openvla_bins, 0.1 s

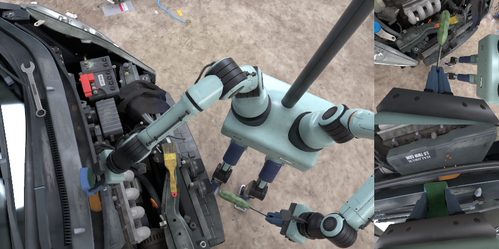R -287 174 997, -68 50 54, 30 86 -41, 42. L 256 284 985, -50 12 86, 46 -81 37, 5. Camera 1982, 9 -45 -89

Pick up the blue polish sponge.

129 133 131 128 128 129 109 128 128 128 128 128 128 0
